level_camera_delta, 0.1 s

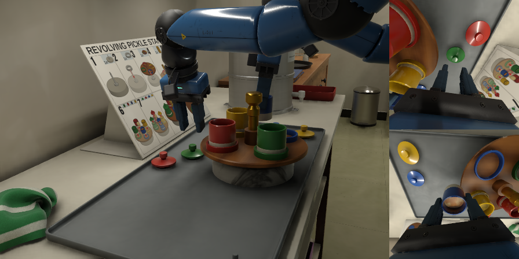R 151 196 829, -14 99 3, -21 0 -98, 54. L -13 238 788, 12 96 27, -90 0 43, 31. Base. Camera 324, -1 30 95, 100 3 0

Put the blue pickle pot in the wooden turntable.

R515488450500490500489 L499500500 B500500500
